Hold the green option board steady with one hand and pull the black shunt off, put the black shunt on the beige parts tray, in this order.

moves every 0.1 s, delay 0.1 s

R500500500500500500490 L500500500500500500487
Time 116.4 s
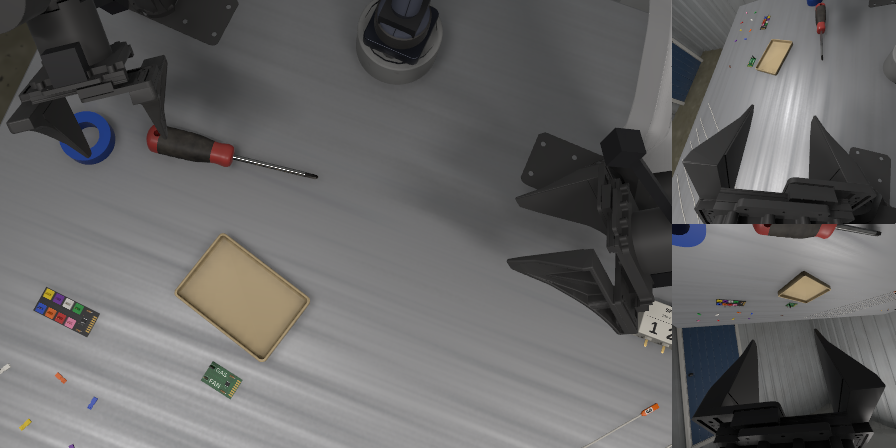C580 R453673300523562425597491522075 L545669279420560491528550582075

R501497496499499500500 L498502499499500499500
R502493490497497501489 L495505498497501498479
R503492481497493501500 L485507492493504497500
R505492469496488502490 L471508484488508497488
R507491455495483503500 L451508471481512497500
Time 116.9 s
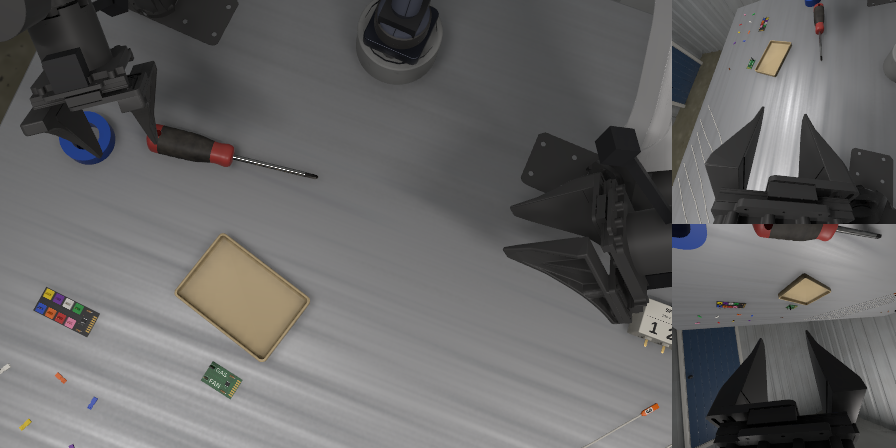C580 R453674299524564427597490523044 L542670280421560494535553578038

R509491442493477503489 L430504453475514497487
R511494434492473504500 L414504438468515498500
R512498429491469504490 L404508429463516499488
R513502429491468504500 L400510425458517501500
R514506429491467504489 L400511427453519504487
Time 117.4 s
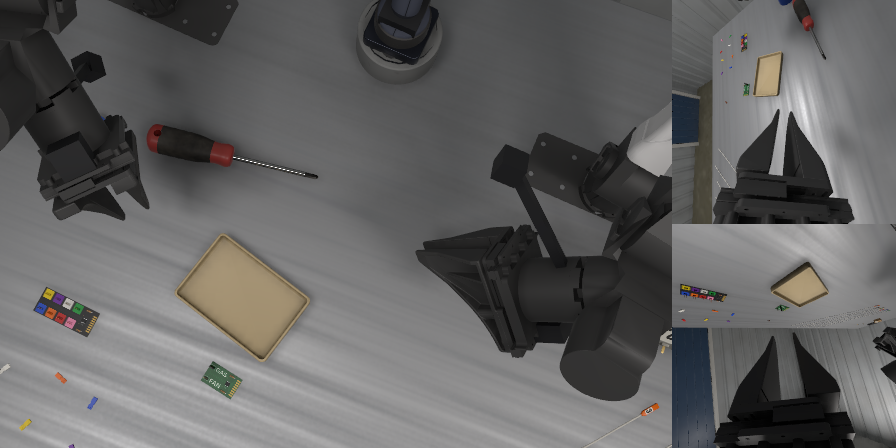C580 R456677280539566436588492546023 L517676271424565504558564550013

R515512435492467504500 L404517433453521504500
R516519444495468503500 L409523441454523504500
R517524453497469502500 L417528449457523502500
R517526461498471502500 L426531457461522501500
R517525470498474502500 L438531465465520501500
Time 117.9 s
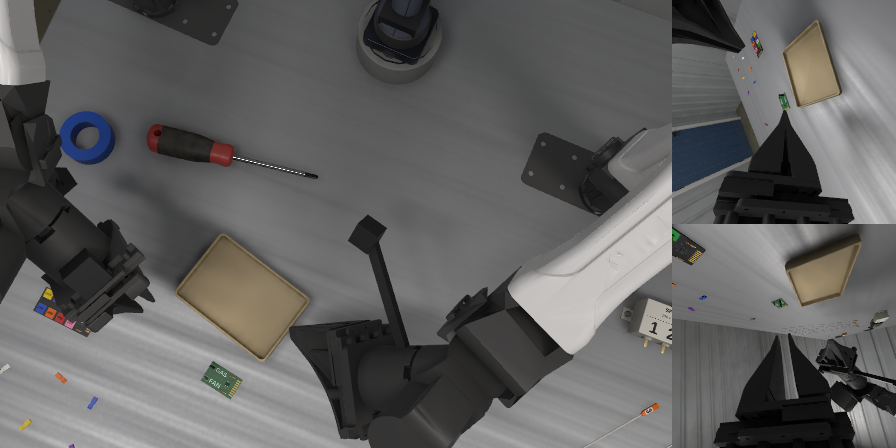C580 R459685259555566449570497571012 L487686253424564497564576504000

R515523477499477501500 L449529471470518500500
R514518484499481501500 L460525477475515500500
R512513488499484500500 L469520482480512500500
R510509492 L477514486484508501500
R509505496499491499500 L484509490
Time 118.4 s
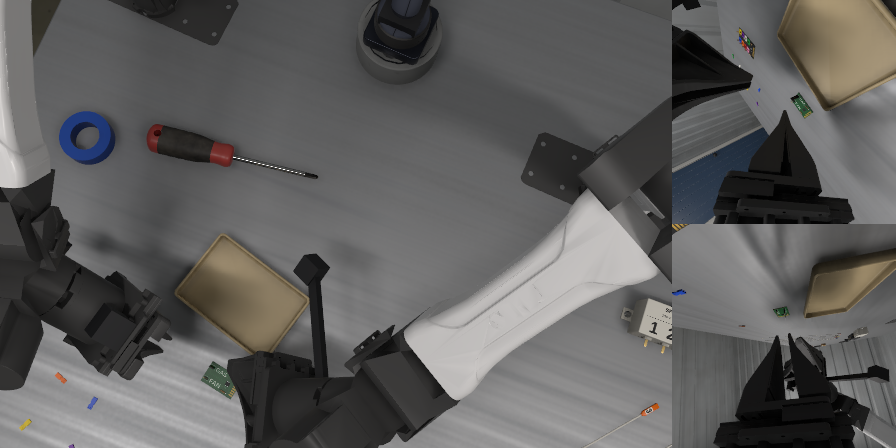C580 R461692252562568460556499583012 L474696247424564494564573475000

R508502497
L490501493494502501500
hold
hold
L492501495
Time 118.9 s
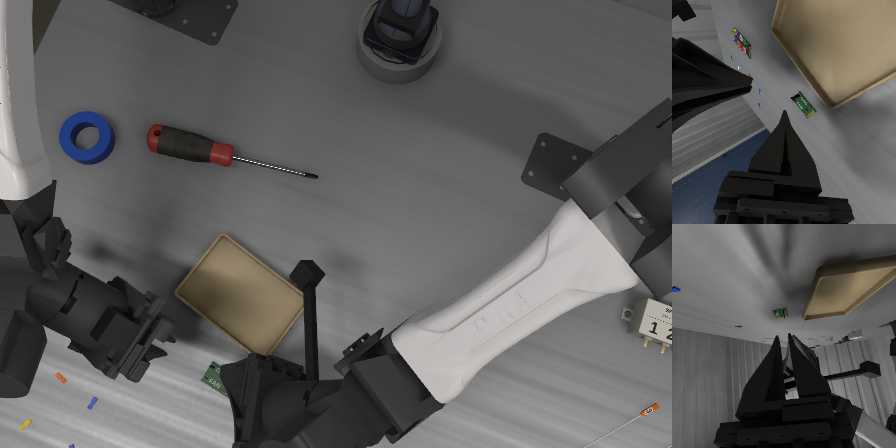C580 R462693252563567461553500585012 L473696246423564493562572470000

R506498495499498498500 L494503494498501501500
R506497491498500498500 L494506491498502502500
R506497489498500499500 L492512487
R508498486498501500500 L491518486497503502500
R512498483 L494528490498503501500
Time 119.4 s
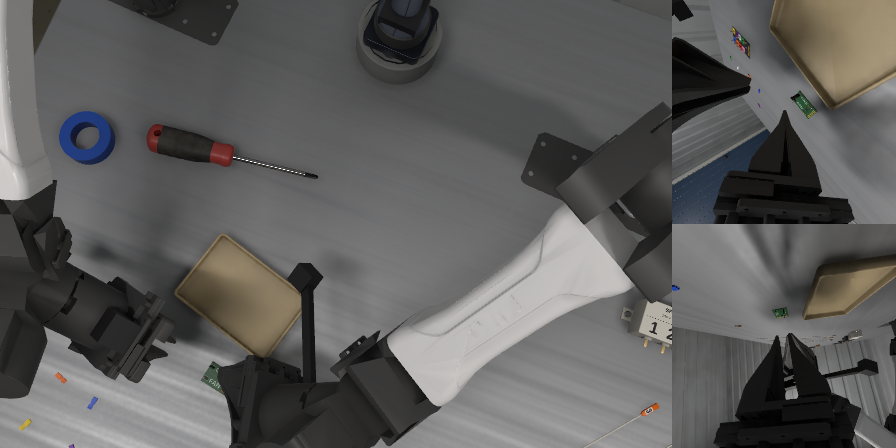C580 R462693252563567461553500585012 L472699245423564493563572470000

R517499481 L499536495498504499500
R520502479498501499500 L501534497
R521506479499502499500 L502530498
R519516485501502499500 L503524499
R515526492503503498500 L503519499499502500500
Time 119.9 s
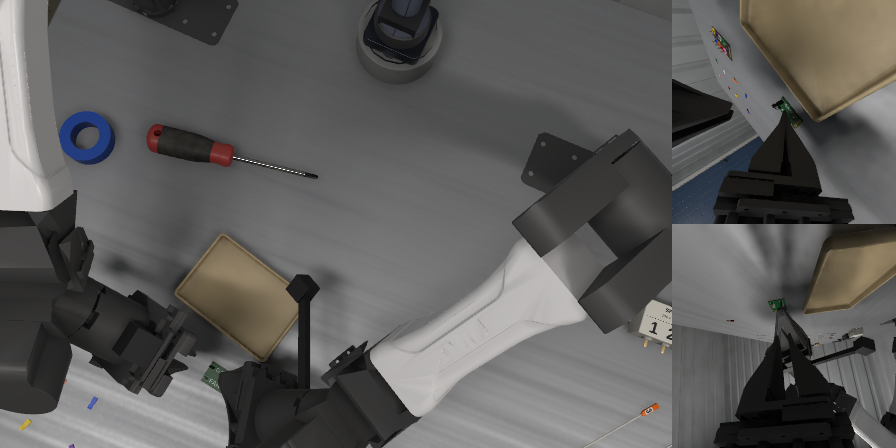C580 R469693248564566461552499585012 L471707243424565494563571467000

R513527496503502497500 L507523500500501497500
R510526499502501496500 L514532503502500493500
R505525502 L524546506504499487500
R502522502502501497500 L535561510505498480500
R501517500 L547575515507497473500
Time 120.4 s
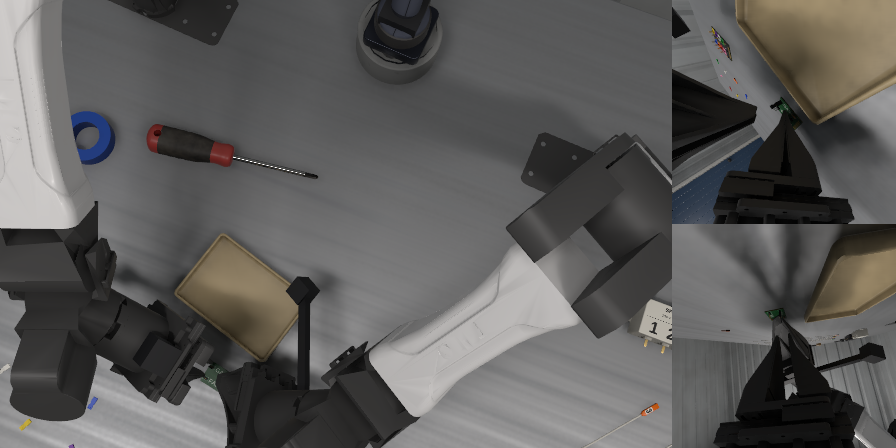C580 R471699247565565461554498584012 L471707243423563493561571466000

L557586519508496468500
L560588520509496467500
R503510502502500497500
R503510503
hold
R503511504
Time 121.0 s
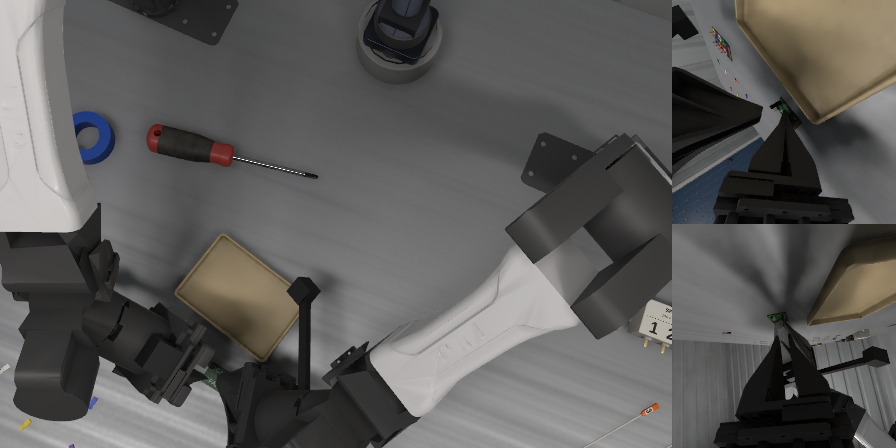C580 R471699246565564459554499584012 L471708243423564493562571466000

R504514504
R506518505
R507521506
R507523507504499498500
R506522506
R506519504
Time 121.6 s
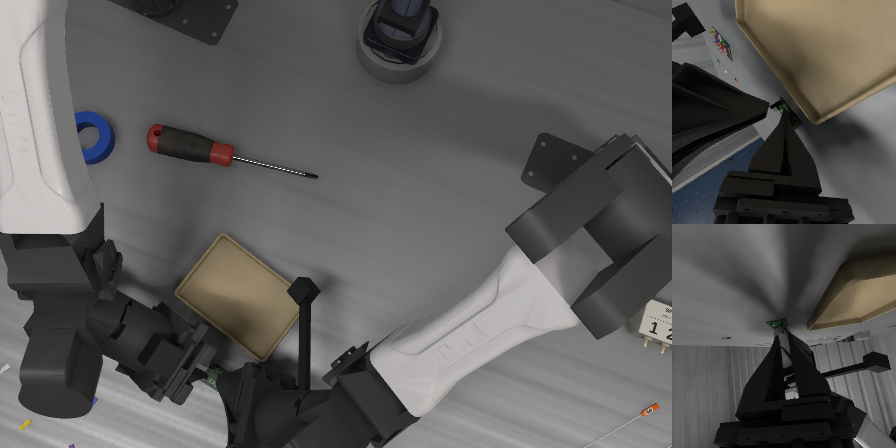C580 R471703247565564460554497584012 L471708243423564493562571466000

R506516503
R506514504
R506513504
hold
R506512505503499498500
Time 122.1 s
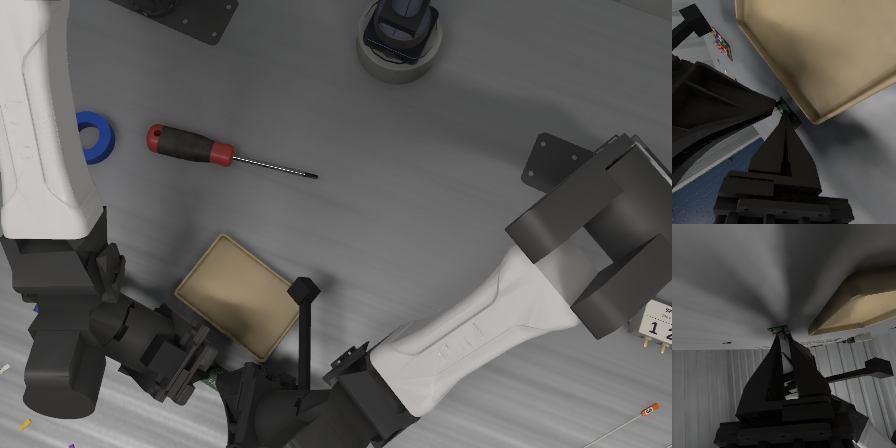C580 R472704246565564460554498584012 L471708243423564493562571466000

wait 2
R504513505503500499500
R503515504503501501488
hold
R502515503 L559586520
hold
R502511502502501501500
R504494497498500501500
R505475491493500500500
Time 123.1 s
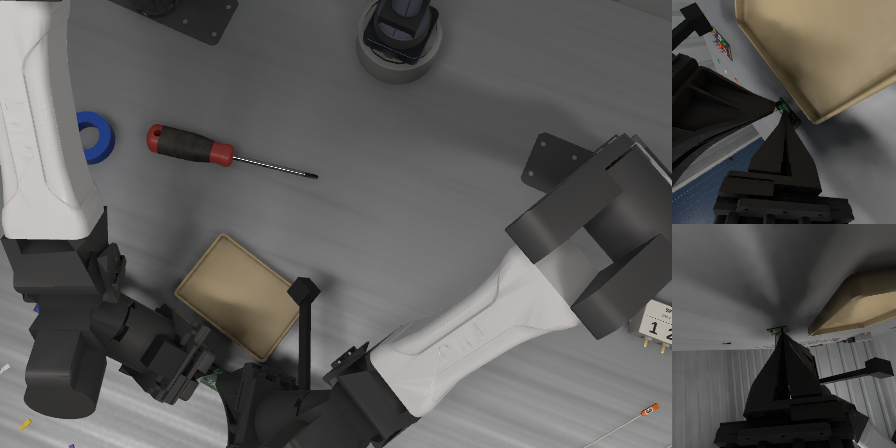C580 R472703246565564459555498584002 L471708243423563493561571466000

R506463486490499499500
R507454482487499498500
R508447480485498497500
R509442478484498497500
R509441477483498497500
R509443477
R508454482
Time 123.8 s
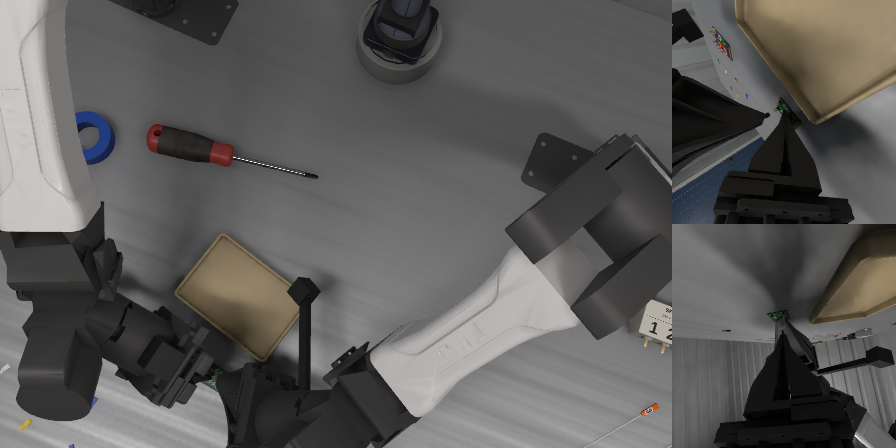C580 R472695242566560454554504584002 L471708243423563493561571466000

R507470490492498497500
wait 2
R503485497497500499500 L529543508505498483500
R500487500499502501500 L504504498501499497500
R500492506502503501500 L497486496500499500500
R501496513504504501500 L497477498500499500500
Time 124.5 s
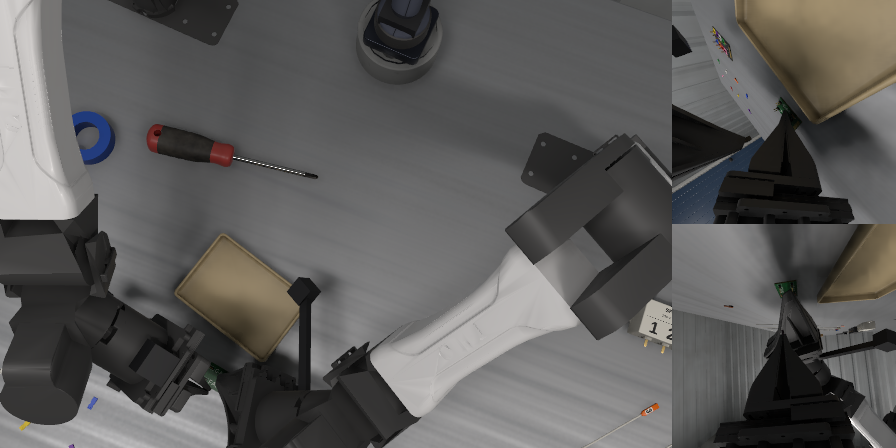C580 R472691241566558453554507584002 L471707243422563493561571465000

R504493517503506501500 L506477502501500499500
R507489521501508501500 L516478506501501498500
R509489527501511501500 L524470508501501498500
R511489530500513501500 L529462508500501499510
R510492531501515501500 L537459509
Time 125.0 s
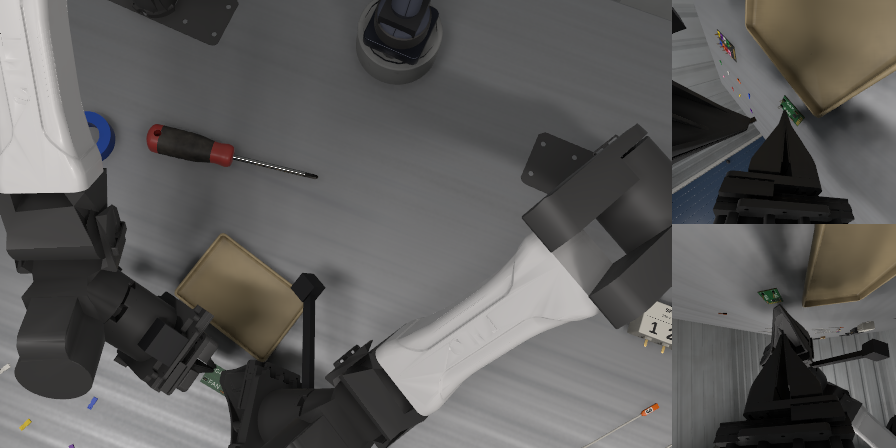C580 R475691249563561452559503580002 L474701244423564494562571466008

R509498532502517501500 L543459510501501499531
R508506530503518501500 L548463512
R506513527503518501500 L551469515502502499532
R505518522503518500500 L551475516
R503522517503517500500 L549479517503503498514
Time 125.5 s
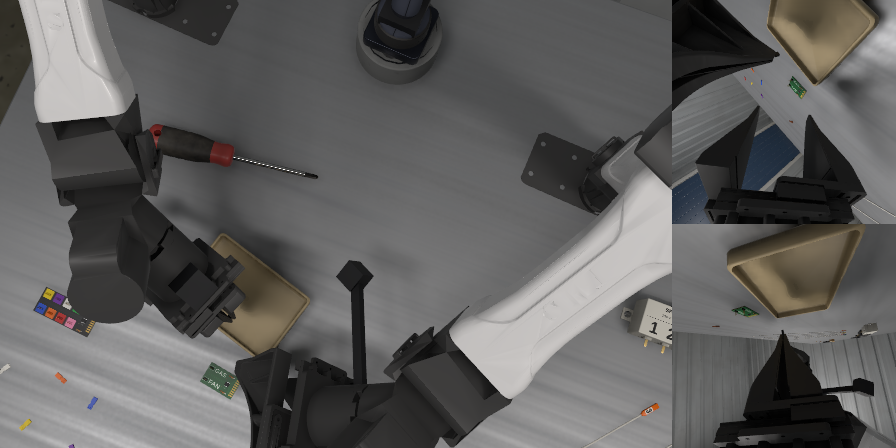C580 R479695262554565447570500571002 L487687245423563491561571466064

R501526511503516501500 L543484517
R500529506504514501500 L536487516
R499526502503512501500 L527492514
R499523500502510501500 L519497513
R498521500502508501500
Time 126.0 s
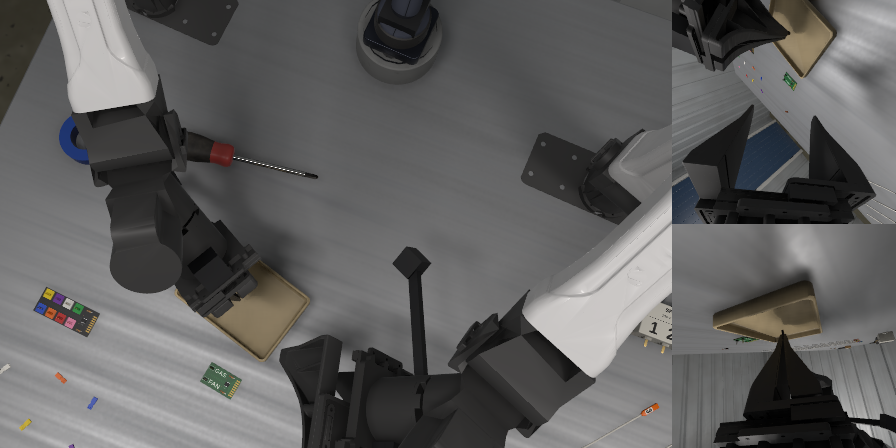C580 R479703265546568444579497561002 L498682247423564493562571465075

R499518501502507501500 L510501509
hold
hold
hold
R498514505503502501500
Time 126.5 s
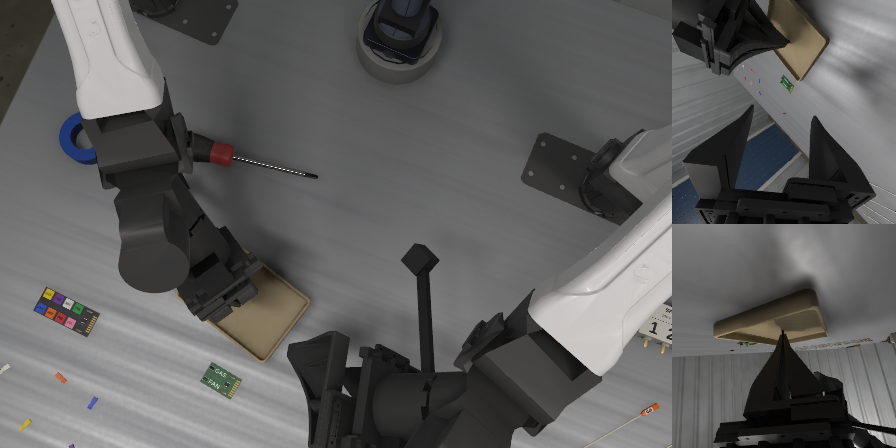C580 R479704264544567441582497558002 L499683248424564494562570466075

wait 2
R499507504502501500510
R499501501501500500516
R499500501500500500500
R499498500
R500488499499499500500
R499475499498499500517
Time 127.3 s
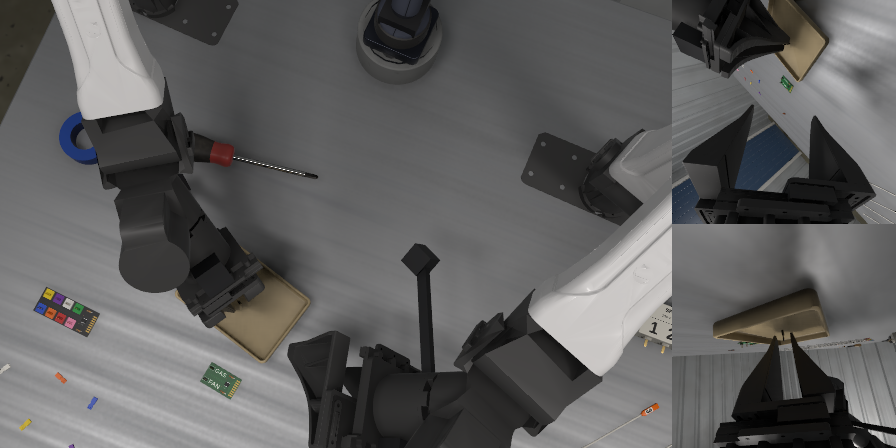C580 R479704264544567440582498557018 L499683248424565494562570466075

R497461503
R494446507497498499525
R489432513
R483430523496498499519
R478439532
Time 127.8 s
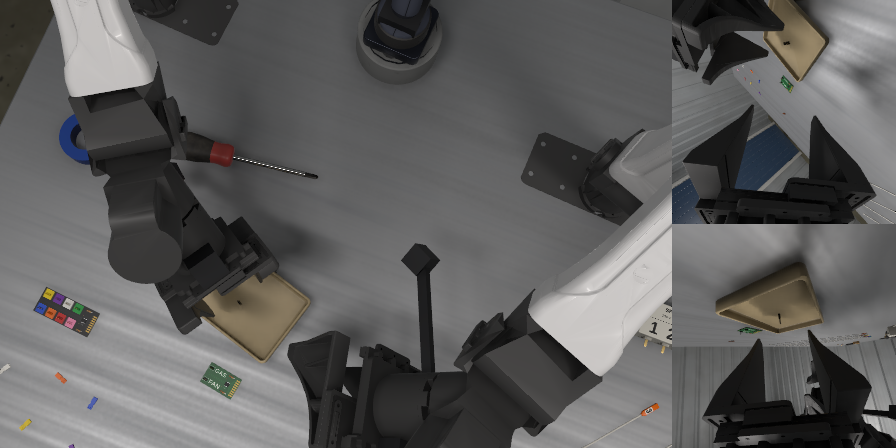C580 R477692265544565439582499557070 L499683248424565494562570466075

R476453539
R480468538
R485480532
R491488523
R496492515
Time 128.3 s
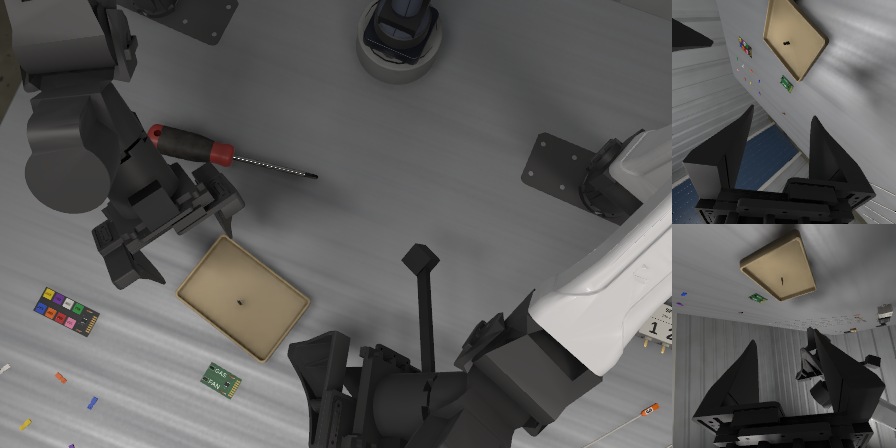C580 R470677275544564437582500557075 L499683248424565494562570466075

hold
hold
hold
hold
hold
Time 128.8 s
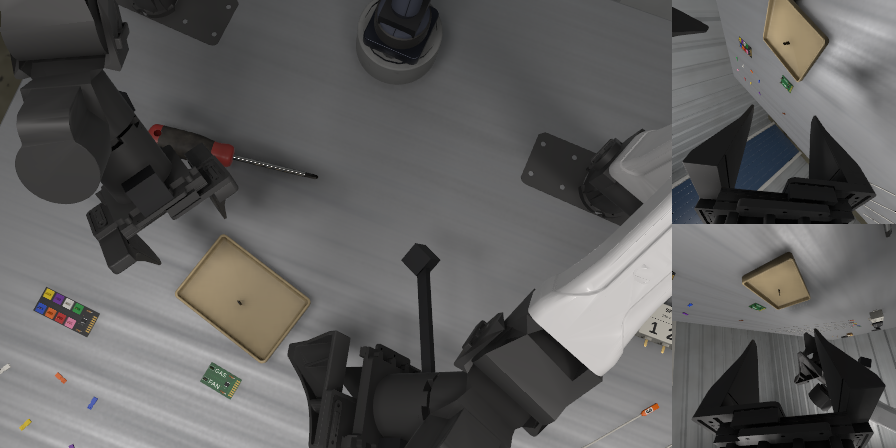C580 R469678278544567440582498558075 L499683248424565494562570466075

hold
hold
hold
hold
hold
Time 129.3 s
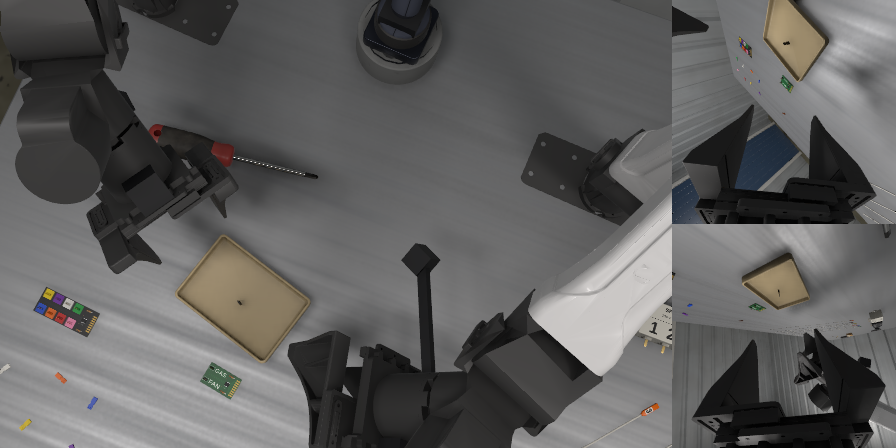C580 R469678278544567441582498558075 L499683248424565494562570466075

hold
hold
hold
hold
hold
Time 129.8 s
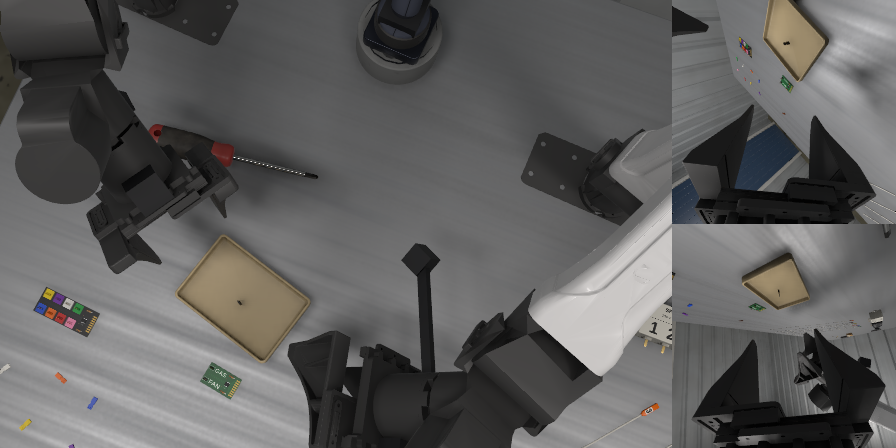C580 R469678278544567441582498558075 L499683248424565494562570466075

done
